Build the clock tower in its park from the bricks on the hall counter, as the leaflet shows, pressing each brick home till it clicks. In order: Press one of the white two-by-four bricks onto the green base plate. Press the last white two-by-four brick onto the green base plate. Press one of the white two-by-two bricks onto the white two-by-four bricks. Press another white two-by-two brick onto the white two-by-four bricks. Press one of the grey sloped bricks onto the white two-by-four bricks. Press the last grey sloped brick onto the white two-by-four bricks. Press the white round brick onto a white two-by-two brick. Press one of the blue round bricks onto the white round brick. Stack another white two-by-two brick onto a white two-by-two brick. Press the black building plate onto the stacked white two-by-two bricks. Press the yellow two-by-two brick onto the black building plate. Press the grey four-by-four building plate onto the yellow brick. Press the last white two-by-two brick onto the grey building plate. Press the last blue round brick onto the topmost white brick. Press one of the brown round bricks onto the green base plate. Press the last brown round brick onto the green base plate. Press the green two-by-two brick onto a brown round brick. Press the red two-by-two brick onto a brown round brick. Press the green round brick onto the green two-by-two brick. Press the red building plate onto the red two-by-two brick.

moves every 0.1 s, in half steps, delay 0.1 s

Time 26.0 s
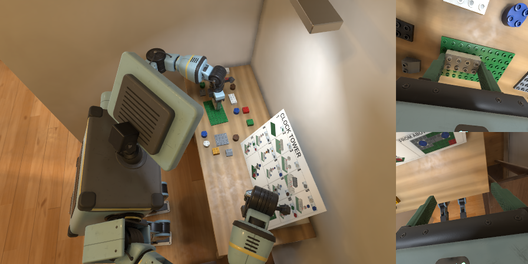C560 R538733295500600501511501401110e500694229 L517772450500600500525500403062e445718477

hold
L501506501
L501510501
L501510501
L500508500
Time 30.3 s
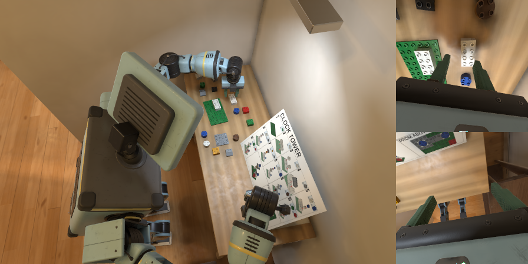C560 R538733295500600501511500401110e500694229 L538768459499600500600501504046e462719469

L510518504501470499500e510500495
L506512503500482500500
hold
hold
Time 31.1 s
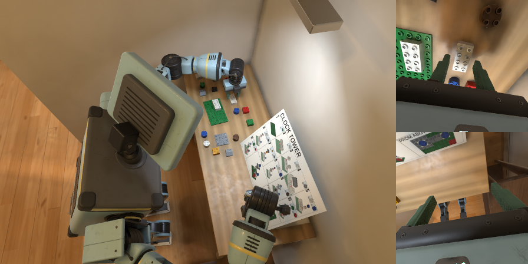C560 R538733295500600501511501401110e500694229 L540773460500600500598500522046e463719468

L501528501
L500516500
hold
hold
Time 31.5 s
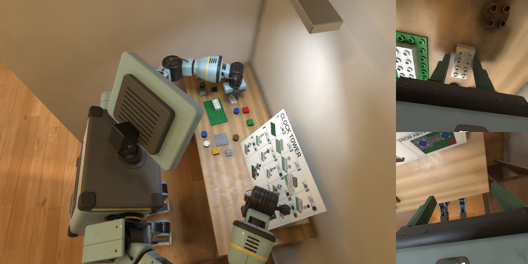C560 R538733295500600501511500401110e500694229 L540778460500600500598500522046e464721468

L500500500500500500460
L500500500500500500460
L500500500500500500460
hold
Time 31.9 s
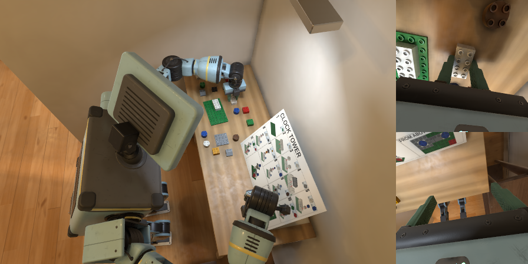C560 R538733295500600501511500401110e500694229 L540778460500600500598500522030e464721468

hold
hold
L500478500
L497456497
L482448475500498500500
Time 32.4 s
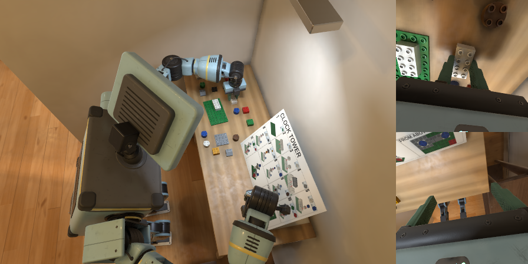C560 R538733295500600501511500401110e500694229 L540773460500600500598500522030e463720468

L464452450
L450468434500498500500
L442486424499496501500
L444498423
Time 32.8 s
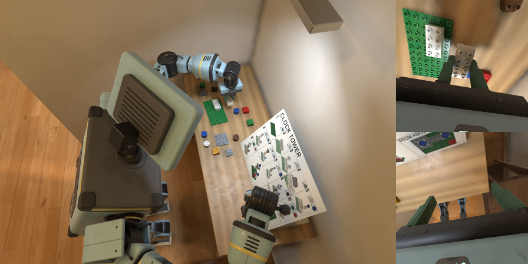C560 R538733295500600501511501401110e500694229 L532766448501600501597499523030e459718471

L448506429499498501500
L463518449499498501500
L478530471
L488534486
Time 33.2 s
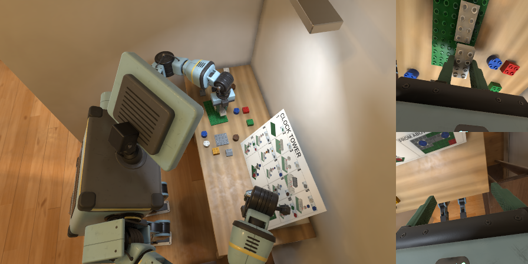C560 R538733295500600501511501401110e500694229 L522769435500600500597500525030e455720473

L497530494e494500503
L500516500e500498500
hold
hold
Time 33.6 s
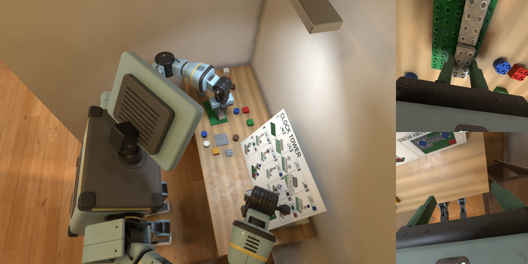C560 R538733295500600501511500401110e500693229 L521773434500600500597500525030e455720473

hold
L499504501
L499506504
L499508504
L499506501
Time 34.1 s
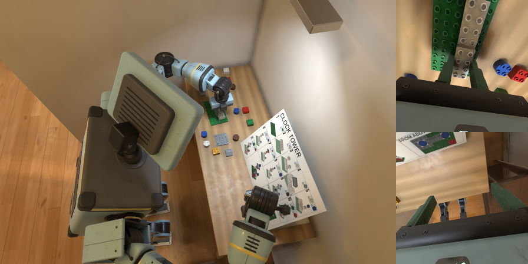C560 R538733295500600501511500401110e500694229 L521774435500600500597500525030e454720473

L500506500
L500508500
L500512500
L500514500
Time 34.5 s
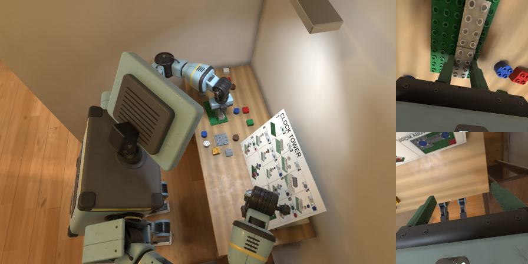C560 R538732295500600501511501401110e500693229 L521775435500600500597500525030e454721473

L500524500
L500534500
L500536500
L499530501499500501500
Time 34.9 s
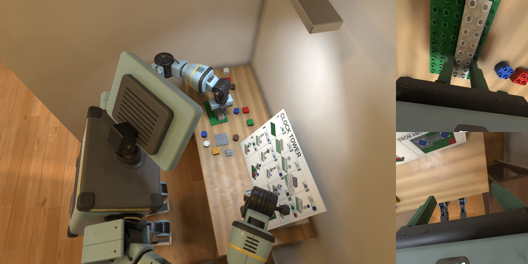C560 R537732294500600501511501401110e500693229 L521776435500600500597499525030e454721473

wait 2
L500516500
L500504500499500501513
L500502500
hold
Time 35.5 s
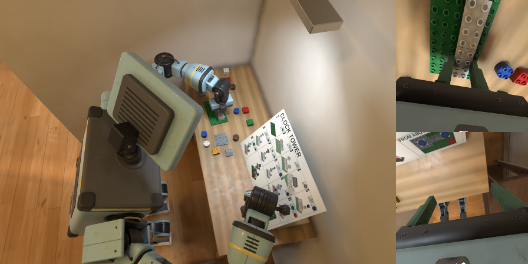C560 R538733295500600500511500401110e500694229 L521777435500600500597500525043e454721473

hold
L500494500
L500478500
L500460506
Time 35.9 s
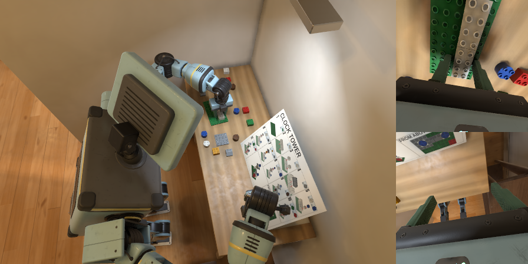C560 R538732295500600501511501401110e500693229 L521776435500600500597500525043e454721473

L498458531500496500503
L495468561500490500500
L496482584500488500500
L494492594500490500500
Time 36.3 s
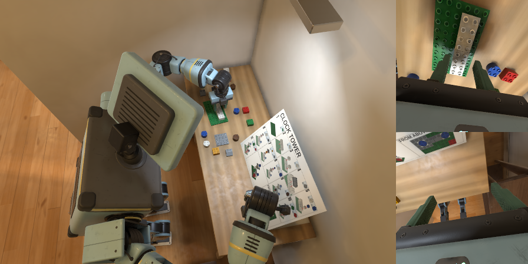C560 R538733295500600501511501401110e500693229 L521767444500600500596500529046e449718476

L493498598500490500500
L493498598500488500500
L495498599501488501500
L493500598503488500500e483490506
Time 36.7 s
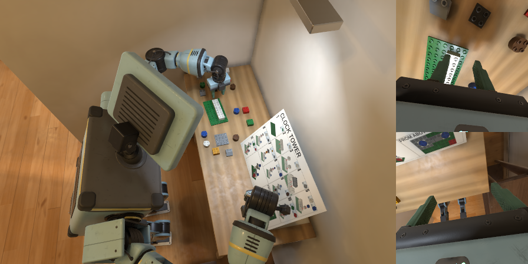C560 R538733295500600501511501401110e500693229 L519767466500600499593500537046e443717478

L493500598501488499500e487492505
L493498598501490499500e494492503
L494504594501490501500e499496499
L494510582501490501500
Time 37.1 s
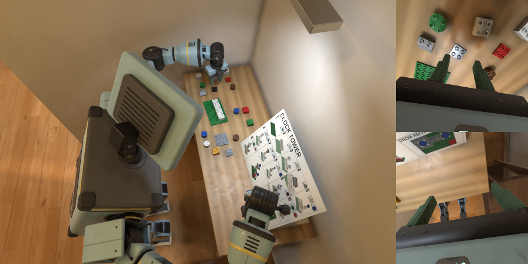C560 R538733295500600501511501401110e500694229 L517767487500600499589500545046e441716479

L496518560501492499500
L497524538501496499500
L499516518
L502506504
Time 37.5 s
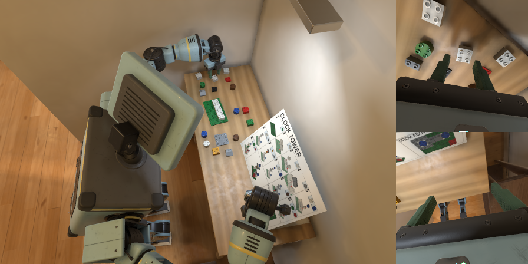C560 R538733295500600501511500401110e500694229 L516771499500600499587500549046e442717478

hold
hold
L501514499500498500500
L503528500
